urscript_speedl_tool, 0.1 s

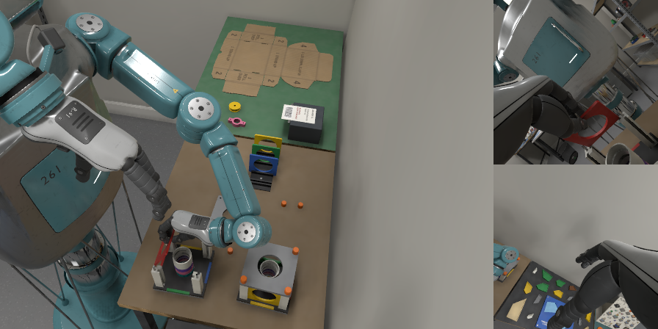R -146 405 298, 0 100 0, 92 0 -38, 96, tips 15 -12 123, 21 106 124, 4 106 125. L -151 823 470, -53 85 5, 82 52 -23, 0, tips 16 -39 124, 22 -54 125, 4 -53 126. Base. Camera 997, 2 76 65, 100 -3 0

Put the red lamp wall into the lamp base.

speedl(in_tool([0.000, 0.000, 0.000, 0.00, 0.00, 0.00]), a=5) # right
rq_move(0) # right
set_thumb([0.000, 0.000, 0.000]) # right
set_index([0.000, 0.000, 0.000]) # right
set_middle([0.000, 0.000, 0.000]) # right
speedl(in_tool([-0.002, 0.016, 0.001, -0.08, 0.01, 0.00]), a=5) # left
rq_move(255) # left
set_thumb([0.000, 0.000, 0.000]) # left
set_index([0.000, 0.000, 0.000]) # left
set_middle([0.000, 0.000, 0.000]) # left
set_base([0.000, 0.000, 0.00])
